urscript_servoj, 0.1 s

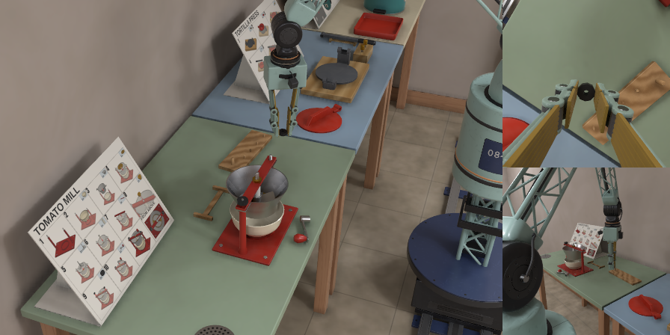R joints 64 42 107 -1 31 -94, 357 -672 127, -1 0 -100, 51 -86 0, 29. Torso joints 121. Base. Camera 2058 -107 1270, -75 -30 -59, -37 93 0
servoj([1.1157, 0.7281, 1.8705, -0.0126, 0.5431, -1.6453])
rq_move(214)
set_torso([0.121])
set_base([0.000, 0.000, 0.0000])

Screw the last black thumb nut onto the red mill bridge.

servoj([1.0856, 0.7132, 1.8495, 0.0034, 0.5775, -1.7857])
rq_move(231)
set_base([0.000, 0.000, -0.0001])
